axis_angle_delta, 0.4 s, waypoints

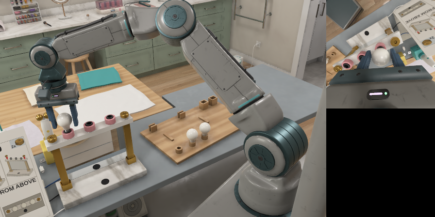R 599 258 275, 1 0 -100, 61 79 0, 52. Camera -158 560 759, 62 -59 -51, -71 -70 -5

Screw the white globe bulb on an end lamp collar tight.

position: 0.0 -0.1 -0.1; rotation: 0.00 0.00 1.00 18.2; gripper: 4.5
